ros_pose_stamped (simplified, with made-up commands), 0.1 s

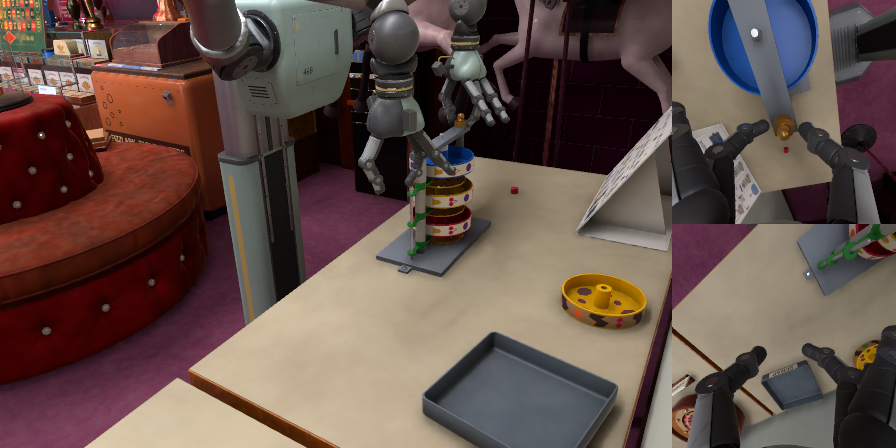R 512 -318 1047, -1 0 -100, 51 86 -1, 41, tips 0 -30 145, 23 102 129, 0 29 147, -23 98 133. L 472 56 1060, 0 -5 -100, -94 34 -2, 34, tips 0 26 145, 23 -103 129, 0 -25 147, -23 -103 129. Base. Camera 942 -1075 1385, -54 73 -43, 82 57 -6
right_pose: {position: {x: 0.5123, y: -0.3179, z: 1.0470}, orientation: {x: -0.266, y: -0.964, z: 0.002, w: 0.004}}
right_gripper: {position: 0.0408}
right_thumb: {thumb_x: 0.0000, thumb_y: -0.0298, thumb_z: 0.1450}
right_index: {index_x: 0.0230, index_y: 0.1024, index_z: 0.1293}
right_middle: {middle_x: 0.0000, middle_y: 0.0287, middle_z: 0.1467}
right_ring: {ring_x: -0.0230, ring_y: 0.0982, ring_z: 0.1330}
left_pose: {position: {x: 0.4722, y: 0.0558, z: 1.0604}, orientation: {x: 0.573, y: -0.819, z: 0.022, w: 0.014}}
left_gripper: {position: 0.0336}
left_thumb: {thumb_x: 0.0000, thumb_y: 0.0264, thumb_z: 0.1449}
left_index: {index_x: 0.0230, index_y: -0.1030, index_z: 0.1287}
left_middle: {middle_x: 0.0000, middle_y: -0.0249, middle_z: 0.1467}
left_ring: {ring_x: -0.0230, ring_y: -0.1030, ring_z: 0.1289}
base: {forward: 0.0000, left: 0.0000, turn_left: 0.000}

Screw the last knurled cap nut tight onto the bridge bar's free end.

right_pose: {position: {x: 0.5125, y: -0.3179, z: 1.0468}, orientation: {x: -0.266, y: -0.964, z: 0.002, w: 0.004}}
right_gripper: {position: 0.0410}
right_thumb: {thumb_x: 0.0000, thumb_y: -0.0299, thumb_z: 0.1442}
right_index: {index_x: 0.0230, index_y: 0.1023, index_z: 0.1294}
right_middle: {middle_x: 0.0000, middle_y: 0.0291, middle_z: 0.1462}
right_ring: {ring_x: -0.0230, ring_y: 0.1019, ring_z: 0.1294}
left_pose: {position: {x: 0.4729, y: 0.0550, z: 1.0594}, orientation: {x: 0.565, y: -0.825, z: 0.021, w: 0.011}}
left_gripper: {position: 0.0249}
left_thumb: {thumb_x: 0.0000, thumb_y: 0.0214, thumb_z: 0.1449}
left_index: {index_x: 0.0230, index_y: -0.1029, index_z: 0.1288}
left_middle: {middle_x: 0.0000, middle_y: -0.0199, middle_z: 0.1467}
left_ring: {ring_x: -0.0230, ring_y: -0.1022, ring_z: 0.1294}
base: {forward: 0.0002, left: -0.0002, turn_left: 0.000}
